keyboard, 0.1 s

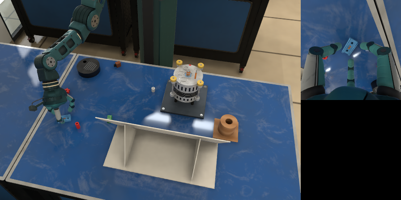R -383 945 689, 0 100 0, -21 0 98, 56, tips 0 -36 152, 31 18 152, -31 18 153. Base. Camera 981, -1 78 63, 100 1 0

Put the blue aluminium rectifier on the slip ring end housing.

> f2 w2 x1
